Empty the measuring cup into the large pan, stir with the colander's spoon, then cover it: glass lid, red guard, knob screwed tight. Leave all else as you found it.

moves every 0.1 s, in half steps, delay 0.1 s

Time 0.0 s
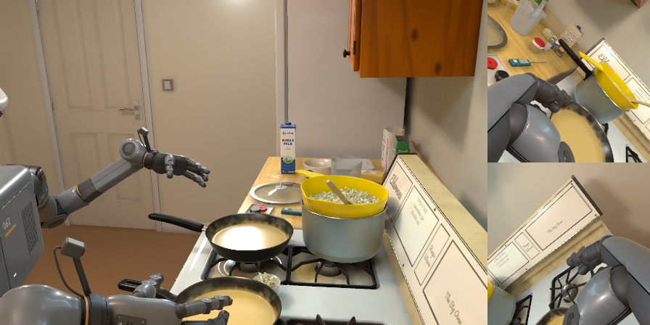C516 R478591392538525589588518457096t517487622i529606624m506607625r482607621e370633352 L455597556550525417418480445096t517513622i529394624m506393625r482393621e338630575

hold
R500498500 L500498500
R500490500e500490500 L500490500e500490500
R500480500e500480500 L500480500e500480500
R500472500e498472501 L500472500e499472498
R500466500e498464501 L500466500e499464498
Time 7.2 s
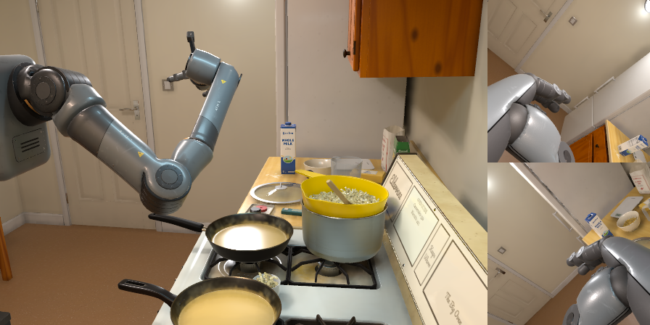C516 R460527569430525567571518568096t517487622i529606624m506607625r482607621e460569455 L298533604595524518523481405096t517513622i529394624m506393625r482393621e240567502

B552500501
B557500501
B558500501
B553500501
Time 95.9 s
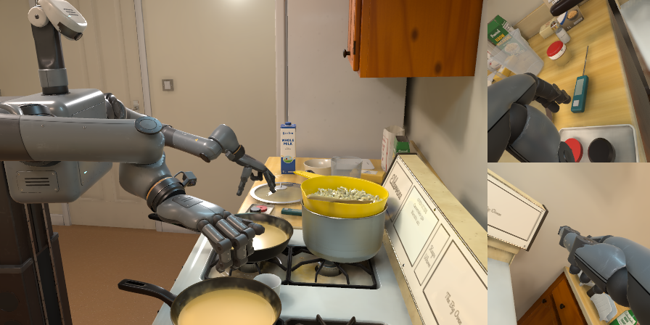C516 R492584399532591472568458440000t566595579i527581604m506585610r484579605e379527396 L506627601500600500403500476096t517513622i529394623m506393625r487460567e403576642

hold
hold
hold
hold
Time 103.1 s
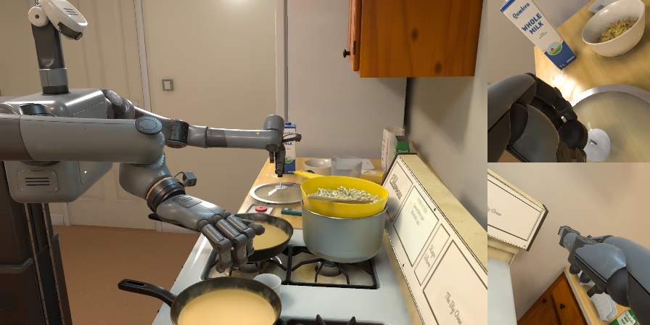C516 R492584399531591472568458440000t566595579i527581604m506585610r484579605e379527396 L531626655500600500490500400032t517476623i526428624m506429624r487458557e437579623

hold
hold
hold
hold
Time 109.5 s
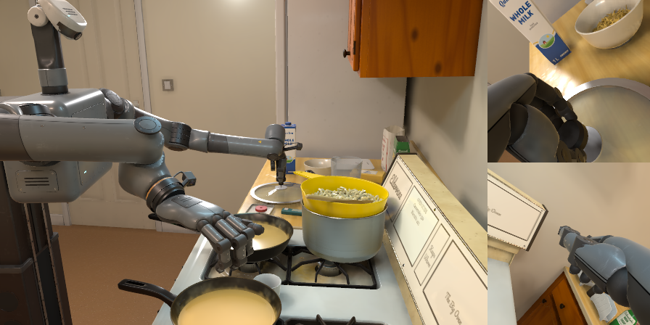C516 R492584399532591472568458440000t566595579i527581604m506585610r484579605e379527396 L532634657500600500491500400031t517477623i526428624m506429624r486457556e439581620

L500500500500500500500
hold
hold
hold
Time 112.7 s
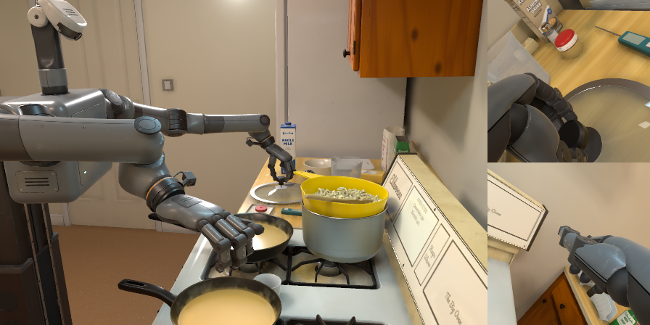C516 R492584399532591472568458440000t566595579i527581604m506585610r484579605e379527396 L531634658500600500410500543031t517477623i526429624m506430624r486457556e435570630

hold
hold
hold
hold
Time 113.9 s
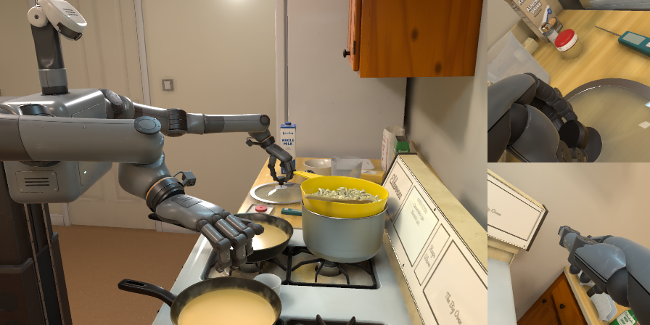C516 R492584399532591472568458440000t566595579i527581604m506585610r484579605e379527396 L532634658500600500410500543031t517477623i526429624m506430624r486457556e435570630

L502500499
L502496499
L502490499
L502482499
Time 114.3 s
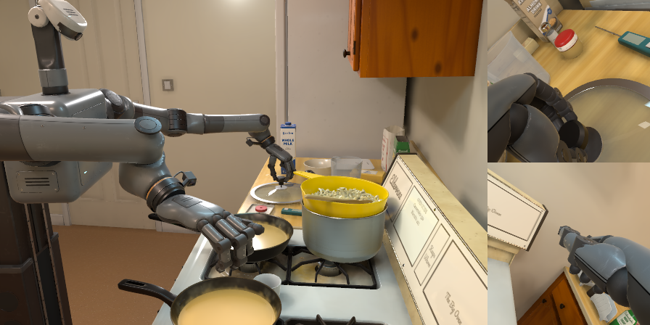C516 R492584399531591472568458440000t566595579i527581604m506585610r484579605e379527396 L532634658500600499410500543031t517477623i526429624m506430624r486457556e435570630

L500468500
L497458500
L497450497500502500500
L496442493
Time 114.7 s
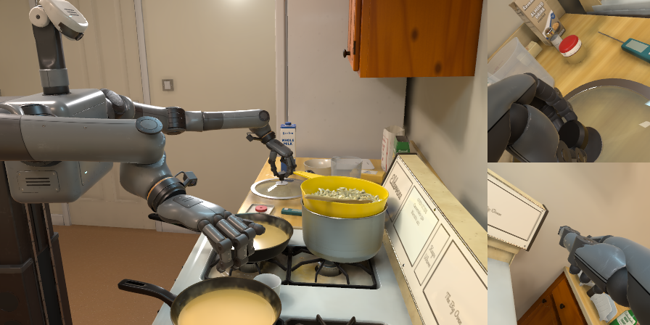C516 R492584399531591472568458440000t566595579i527581604m506585610r484579605e379527396 L532629657500600499410500543031t517477623i526429624m506430624r486457556e433569632

L493440482499506498500
L488446471500512500500
L483450456500518500500
L480454443499524498500e475484519
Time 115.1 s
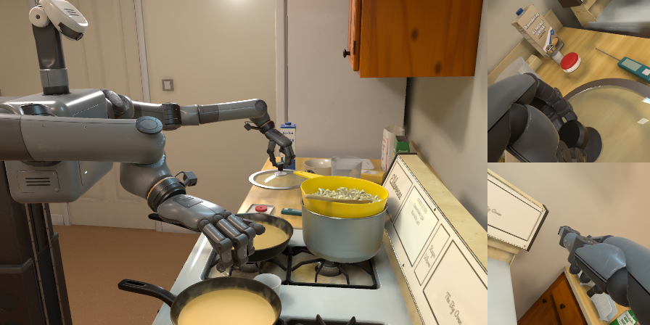C516 R492584399531591472568458440000t566595579i527581604m506585610r484579605e379527396 L530617653500600500413500549031t517477623i526429624m506430624r486457556e428565636

L477460430500528500500e475486517
L472466419500532500500e476488515
L469470413500536500500
L468470414500536500500
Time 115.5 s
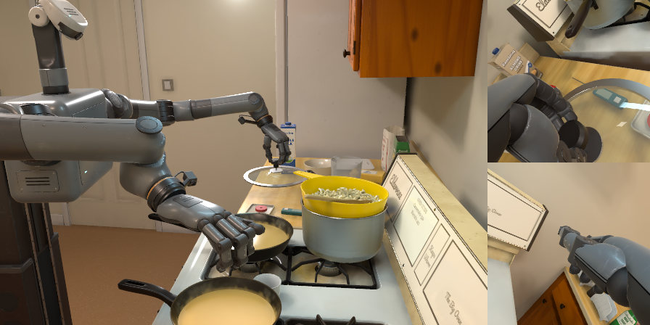C516 R492584399531591472568458440000t566595579i527581604m506585610r484579605e379527396 L525610637500600500426500567031t517477623i526429624m506430624r486457556e422563640

L468470411497536500500
L468470411498536501500
L470470410500536500500
L470470410500536500500
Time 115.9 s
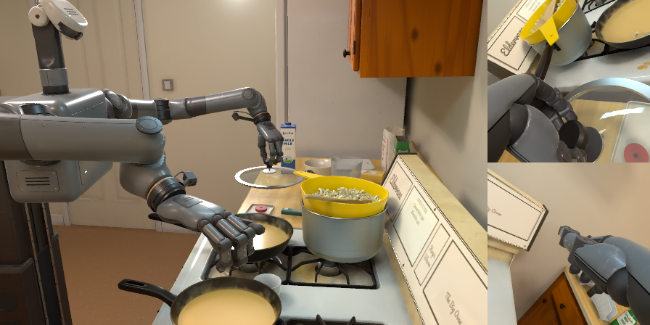C516 R492584399531591472568458440000t566595579i527581604m506585610r484579605e379527396 L517604617500600500447500585031t517477623i526429624m506430624r486457556e420562641

L471472409497536500500e510496496
L471476409497536500500
L473480407500536500500
L477484406500534500500
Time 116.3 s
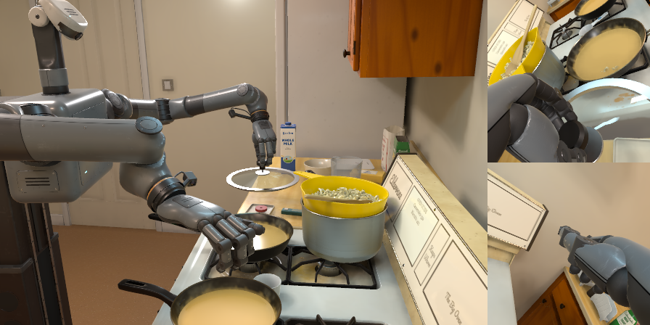C516 R492584399531591472568458440000t566595579i527581604m506585610r484579605e379527396 L511600597500600500473500596031t517477623i526429624m506430624r486457556e421562640

L478488405500532500500
L478492405500532500500
L480496404500532500500
L481500402498532501500
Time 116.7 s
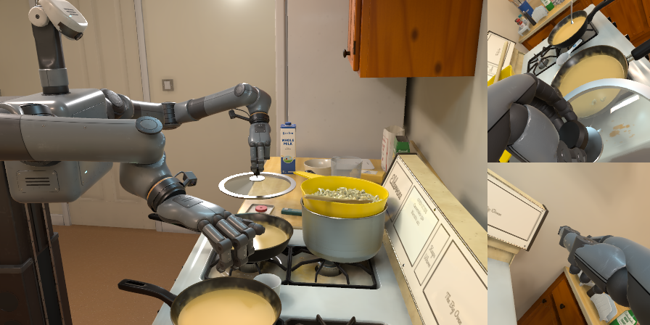C516 R492584399531591472568458440000t566595579i527581604m506585610r484579605e379527396 L506598576500600500498500600031t517477623i526429624m506430624r486457556e428565636

L481500402497532500500
L481500402499530498500e545508461
L481500402500530500500
L481498402500532500500
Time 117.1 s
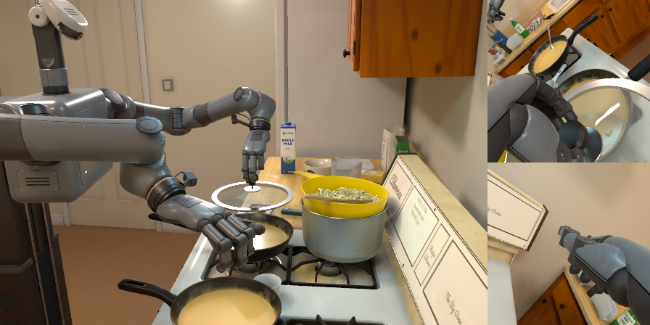C516 R492584399531591472568458440000t566595579i527581604m506585610r484579605e379527396 L502599555500600500522500597031t517477623i526429624m506430624r486457556e438568627

L484500408499530498500
L488504415499526498500
L492508430500522500500
L495510446500518500500
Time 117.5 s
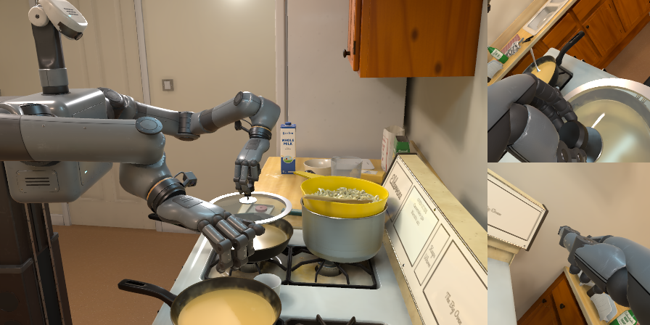C516 R492584399531591472568458440000t566595579i527581604m506585610r484579605e379527396 L499601535500600500543500590031t516477623i526429624m506430624r486457556e448571615

L500512460497512500500
L503514473497508500500
L504514486
L506510495
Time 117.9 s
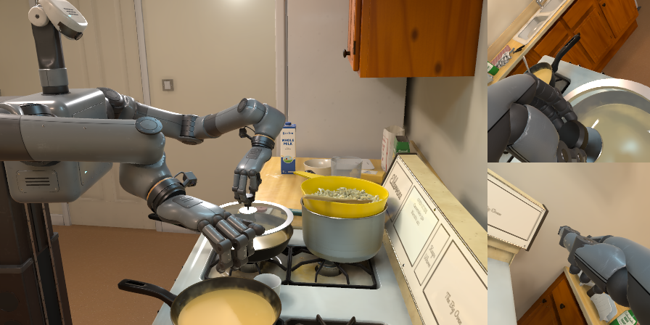C516 R492584399531591472568458440000t566595579i527581604m506585610r484579605e379527396 L499605527499600499551501586031t516477623i526429624m506430624r486457556e453572607

L506506498
L503502500
L500498500
hold
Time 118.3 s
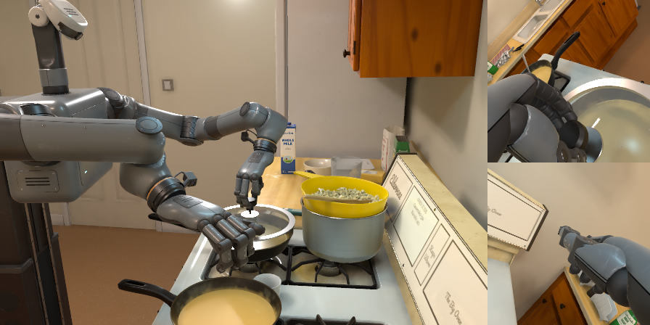C516 R492584399531591472568458440000t566595579i527581604m506585610r484579605e379527396 L501607527499600499551501586031t516477623i526429624m506430624r486457556e453573605

hold
hold
hold
hold
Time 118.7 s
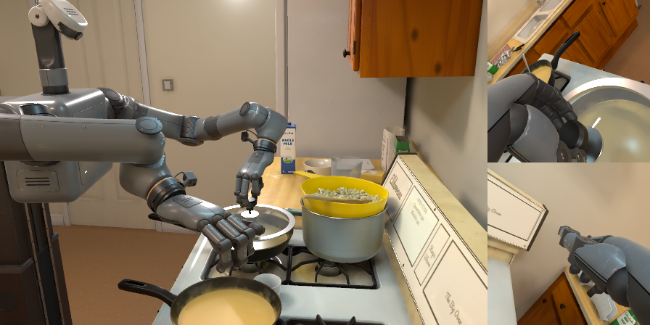C516 R492584399531591472568458440000t566595579i527581604m506585610r484579605e379527396 L501607526500600499551501586031t516477623i526429624m506430624r486457556e453573605

hold
hold
hold
hold
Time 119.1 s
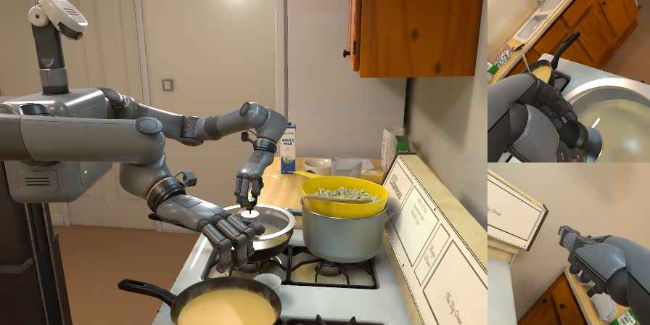C516 R492584399531591472568458440000t566595579i527581604m506585610r484579605e379527396 L501607526500600499551501586031t516477623i526429624m506430624r486457556e453573605

hold
hold
hold
hold
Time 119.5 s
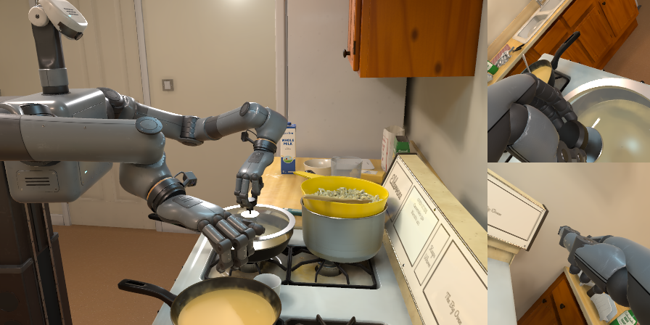C516 R492584399531591472568458440000t566595579i527581604m506585610r484579605e379527396 L501607526500600499551501586031t516477623i526429624m506430624r486457556e453573605

hold
hold
hold
hold
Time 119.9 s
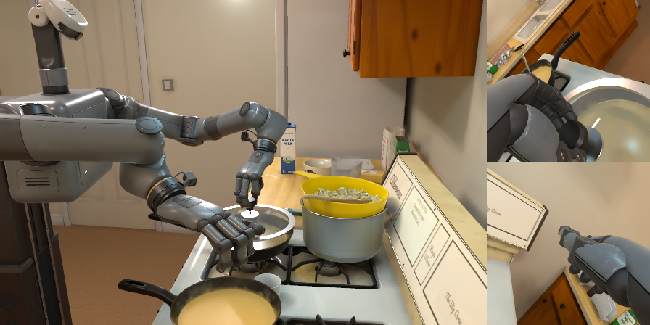C516 R492584399531591472568458440000t566595579i527581604m506585610r484579605e379527396 L501607526500600499551501586031t516477623i526429624m506430624r486457556e453573605

hold
hold
hold
hold
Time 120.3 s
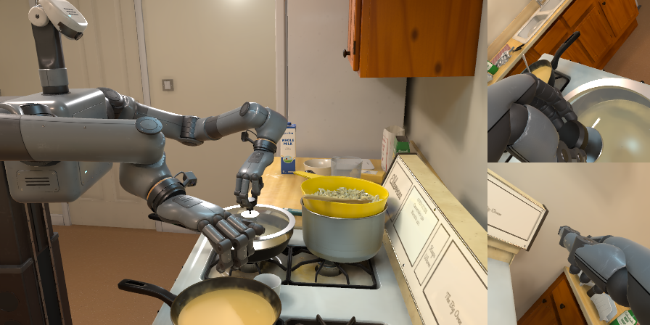C516 R492584399531591472568458440000t566595579i527581604m506585610r484579605e379527396 L501607526500600499551501586031t516477623i526429624m506430624r486457556e453573605

hold
hold
hold
hold
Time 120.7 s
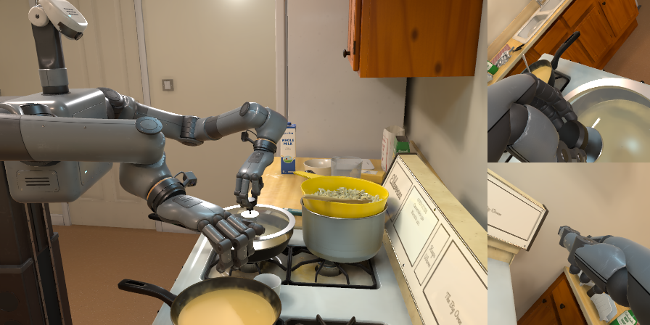C516 R492584399531591472568458440000t566595579i527581604m506585610r484579605e379527396 L501607526500600499551501586031t516477623i526429624m506430624r486457556e453573605

hold
hold
hold
hold
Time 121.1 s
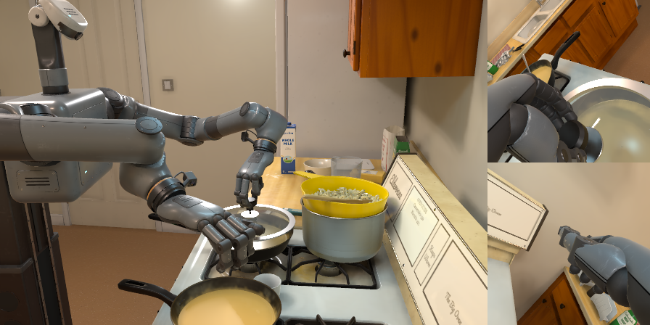C516 R492584399531591472568458440000t566595579i527581604m506585610r484579605e379527396 L501607526500600499551501586031t516477623i526429624m506430624r486457556e453573605

hold
hold
hold
L497498503
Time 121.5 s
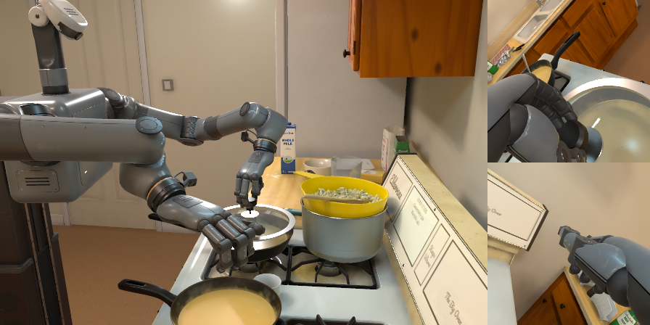C516 R492584399531591472568458440000t566595579i527581604m506585610r484579605e379527396 L501607526500600499551501586031t516477623i526429624m506430624r486457556e453573605

L495502504
L494508505
L494512505
L497510503
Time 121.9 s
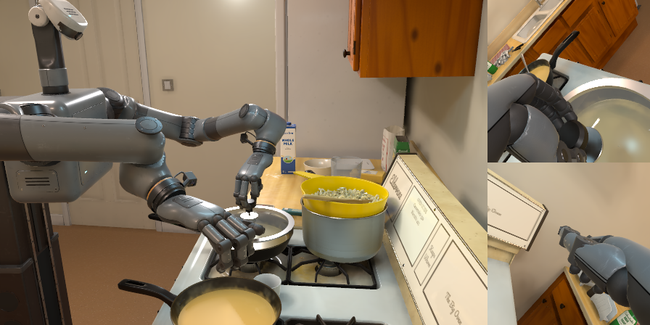C516 R492584399531591472568458440000t566595579i527581604m506585610r484579605e379527396 L500609527500600499551501586031t516477623i526429624m506430624r486457556e452574606

L498506501
hold
hold
hold
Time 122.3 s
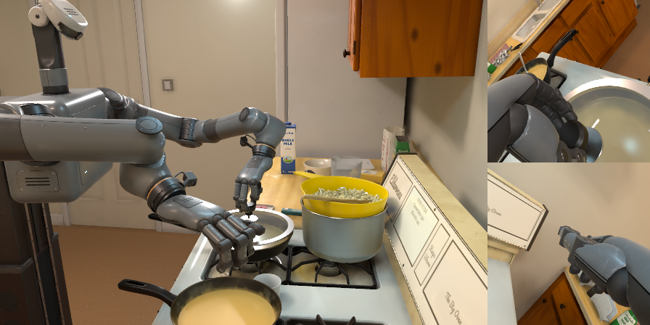C516 R492584399531591472568458440000t566595579i527581604m506585610r484579605e379527396 L500610528499600499551501586031t516477623i526429624m506430624r486457556e452575607

hold
hold
Lt505470490m500513495
L499500498
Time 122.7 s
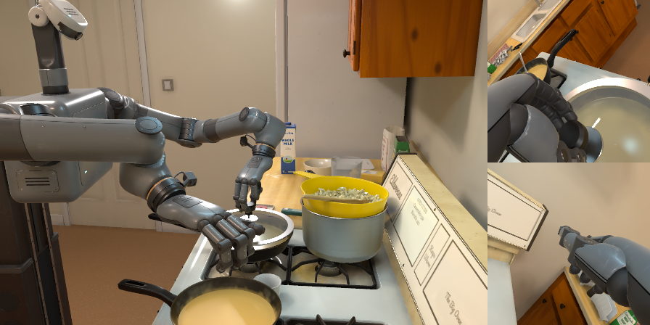C516 R492584399531591472568458440000t566595579i527581604m506585610r484579605e379527396 L500610528500600499551501586031t516477623i526429624m506430624r486457556e452575607

L500504497
L499506498
L500504500
L500504500
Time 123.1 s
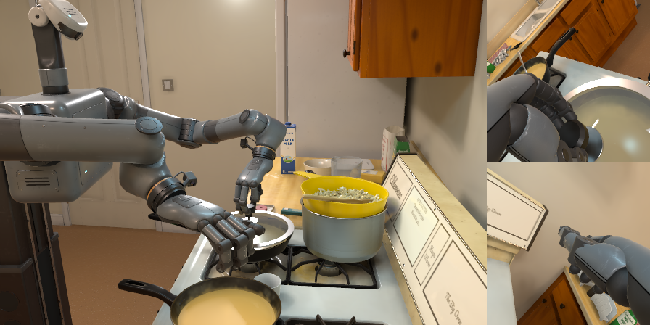C516 R492584399531591472568458440000t566595579i527581604m506585610r484579605e379527396 L500612527500600499551501586031t518477623i526429624m506430624r486457556e452575606

L498504501
L497504500
L497506500
hold
